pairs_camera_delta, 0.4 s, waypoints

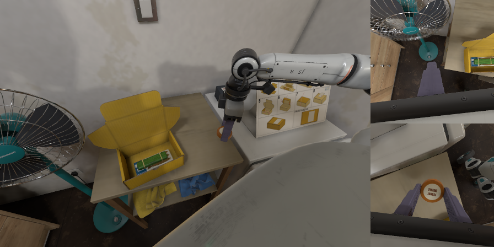R 152 32 529, 1 70 72, -23 70 -68, 57. L -380 37 204, -21 42 88, 84 -39 38, 0. Base. Head -33 46. Camera 1367, 0 -70 -72

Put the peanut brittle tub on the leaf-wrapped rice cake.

R: position x=-129 y=+16 z=-15 rotation rx=+0.0 ry=-19.4 rz=-19.5 grip=-2 | L: position x=+0 y=+0 z=+0 rotation rx=+0.3 ry=+0.2 rz=-0.2 grip=+1 | head pan=-0.1 tilt=+0.0
